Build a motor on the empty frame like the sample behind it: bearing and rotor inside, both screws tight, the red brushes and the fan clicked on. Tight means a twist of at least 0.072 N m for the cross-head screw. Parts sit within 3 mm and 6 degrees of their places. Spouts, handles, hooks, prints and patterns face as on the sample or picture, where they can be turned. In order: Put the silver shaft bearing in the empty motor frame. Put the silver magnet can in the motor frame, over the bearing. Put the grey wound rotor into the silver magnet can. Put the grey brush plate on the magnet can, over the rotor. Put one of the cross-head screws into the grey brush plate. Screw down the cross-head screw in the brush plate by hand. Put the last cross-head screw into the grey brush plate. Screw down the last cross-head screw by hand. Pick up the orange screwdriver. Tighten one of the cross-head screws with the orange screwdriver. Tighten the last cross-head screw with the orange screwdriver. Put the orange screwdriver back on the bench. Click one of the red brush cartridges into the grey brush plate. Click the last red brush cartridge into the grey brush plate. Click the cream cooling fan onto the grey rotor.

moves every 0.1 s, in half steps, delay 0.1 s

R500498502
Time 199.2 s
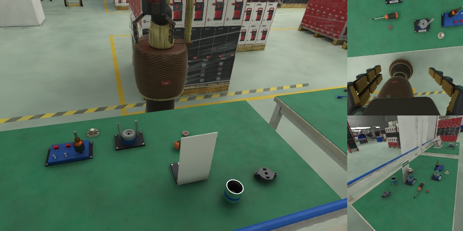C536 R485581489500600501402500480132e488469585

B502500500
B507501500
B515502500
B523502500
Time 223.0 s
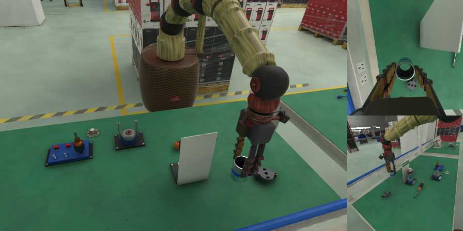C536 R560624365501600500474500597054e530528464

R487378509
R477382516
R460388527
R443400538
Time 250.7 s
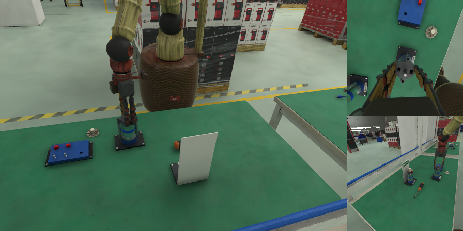C536 R460637428500600501450500587054e483493500

hold
hold
hold
R502498504
R502496506
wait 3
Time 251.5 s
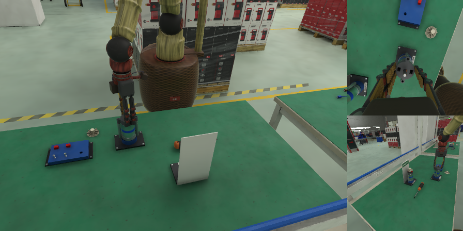C536 R460637428500600500450500587054e483493500

R502498504500500500513
R502496504
hold
hold
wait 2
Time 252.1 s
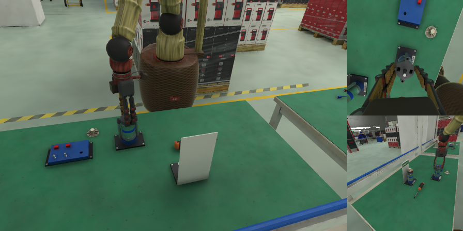C536 R460637428500600500450500587065e483493500

hold
hold
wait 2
R502476502
R498454502500498500500
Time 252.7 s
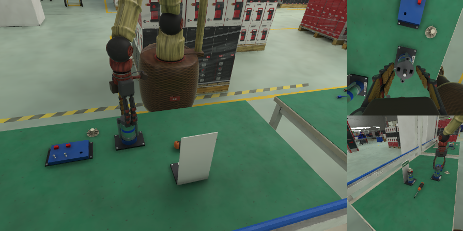C536 R460636428500600501450500587067e483493501

R484430495500490500500
R467428487500480500460
R440458469500466500460
R421502460500456500460
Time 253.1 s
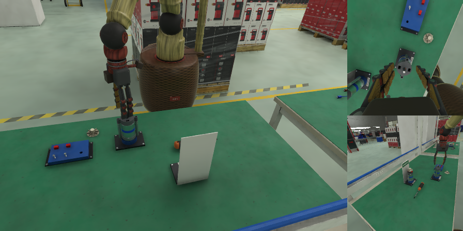C536 R454624425500600500439500579067e482489504

R409536455502450500500
R409542455500448502500
R411542457498448502460
R413540459498450502460
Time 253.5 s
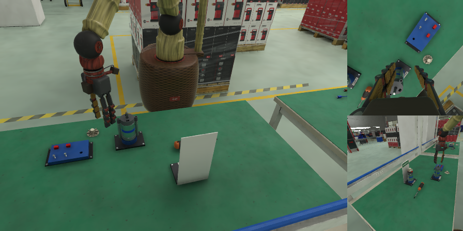C536 R436632416501600501415500553050e471500493

R413540459498450502500
R411542457498450502500
R409542457498450502500
R413544457498450502500
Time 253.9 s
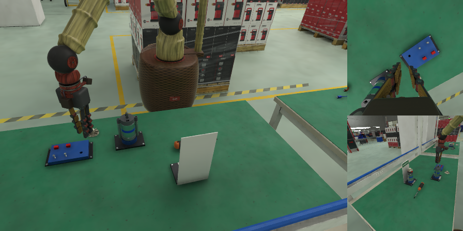C536 R418641407501600502402501521019e460514484

R419546460498452502500
R431548465498458502500
R454548478498472502500
R479540490
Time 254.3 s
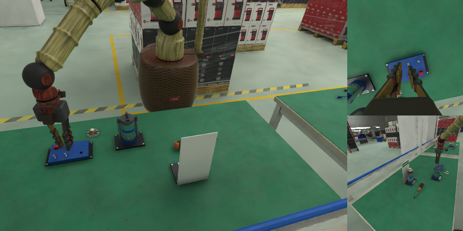C536 R405650400501600502400501495019e453526479

R498524500498496504500
hold
R504496502498500502500
hold
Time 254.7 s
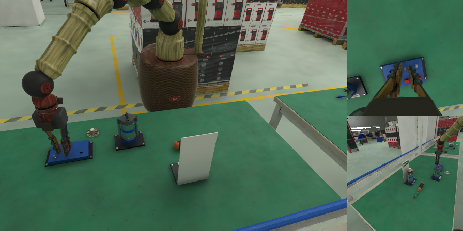C536 R403655399500600501400500491019e451531477

R500498502
R500502502
R502508500
R504514502
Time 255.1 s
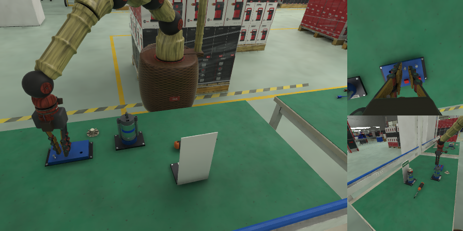C536 R403656399500600500400500492019e451531477

R504516502
R502510502
hold
hold
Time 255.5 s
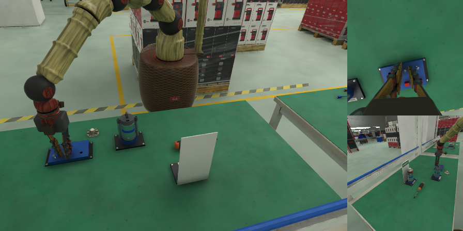C536 R403659399500600500400500492019e450533476

R502496502500500500481
hold
hold
hold
hold
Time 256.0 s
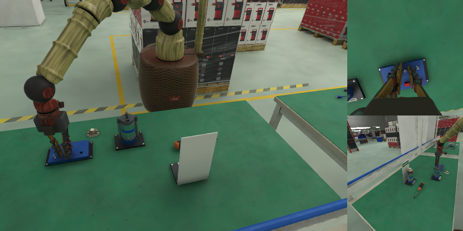C536 R403659399500600501400500492012e450533476

hold
hold
hold
hold
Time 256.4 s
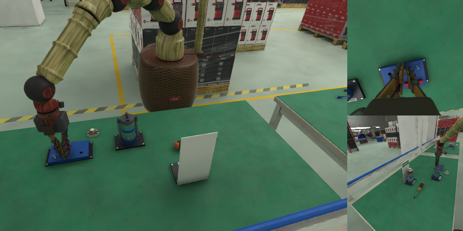C536 R404659399500600501400500492008e450533476

hold
R502474502
R504452504
R512434507500496500500
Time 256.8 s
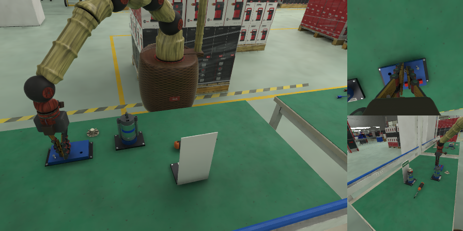C536 R403657399500600501400500492007e451531477

R527434518500490500500
R552436528500480500500
R575440540500472500500
R591446547502466500500
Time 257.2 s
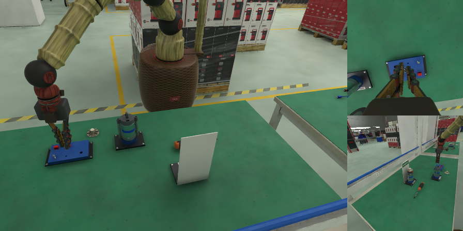C536 R410644402500600500402500482007e458517482

R594446549502466498500
R594446549502464498500
R593446549502464498500
R593446549502464498500
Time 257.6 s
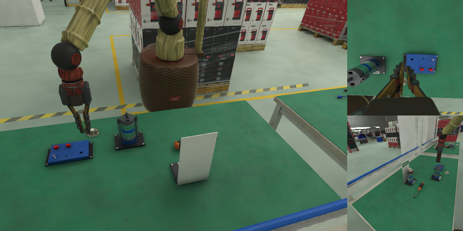C536 R429634412499600500409499459007e469502492

R593446549502466498500
R593450549502466498500
R585458545500468498500
R562486533500476498500
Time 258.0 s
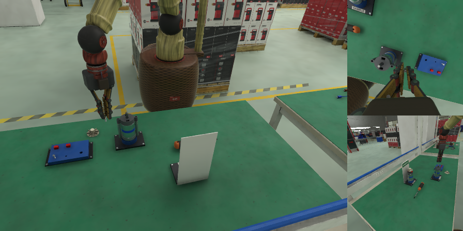C536 R444625420499600500419499441007e477493499

R535514519502486498500
R513522507
R504510502
hold
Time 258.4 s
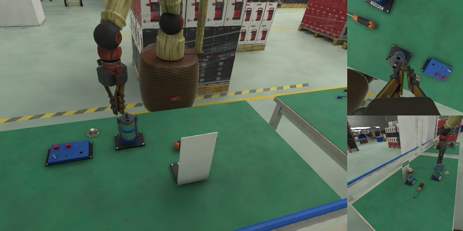C536 R453626424500600501427501432007e481491502

hold
hold
hold
hold
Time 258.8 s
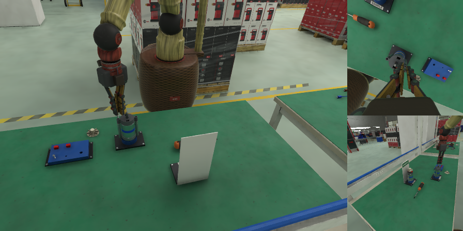C536 R453626425500600501426501432007e481491502

R502498500
R502496500
hold
hold
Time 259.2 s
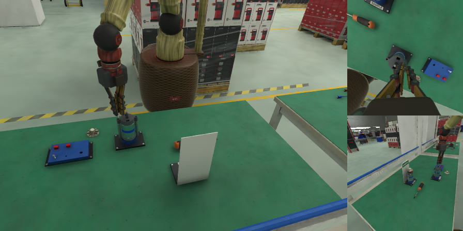C536 R453626424500600501426501432007e481491502

hold
R500500502
R500504502
R500508504
R502510504
